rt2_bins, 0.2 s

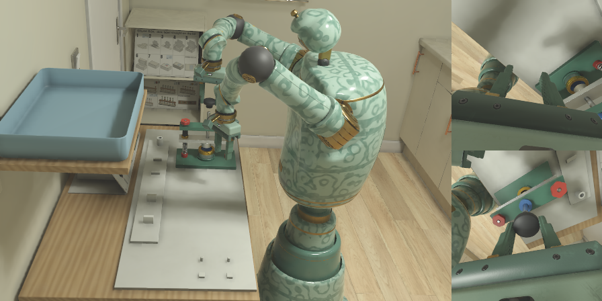R 408 -118 252, 0 -1 -100, 97 -26 0, 42. L 361 53 143, 0 0 -100, 54 -84 0, 48. Base. Camera 474 1469 964, -7 -86 -50, -100 5 7

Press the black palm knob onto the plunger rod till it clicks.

0 129 131 120 128 128 128 178 128 128 128 128 128 128 143 128 128 128
